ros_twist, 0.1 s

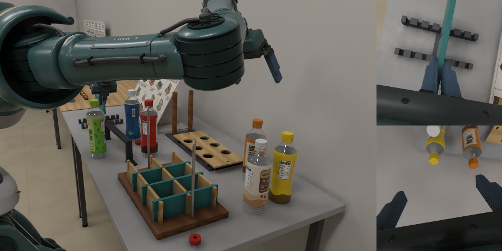R 503 -392 1117, 54 -19 -82, 5 98 -19, 110. L 598 467 866, 17 47 -87, 94 -34 0, 7. Base. Camera -190 -791 1262, 70 63 -33, 67 -74 2

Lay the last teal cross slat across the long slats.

right_twist: {linear: {x: 0.000, y: 0.000, z: 0.000}, angular: {x: 0.00, y: 0.00, z: 0.00}}
right_gripper: {position: 0.110}
left_twist: {linear: {x: -0.004, y: -0.001, z: 0.015}, angular: {x: 0.00, y: 0.00, z: 0.00}}
left_gripper: {position: 0.000}
cmd_vel: {linear: {x: 0.000, y: 0.000}, angular: {z: 0.00}}
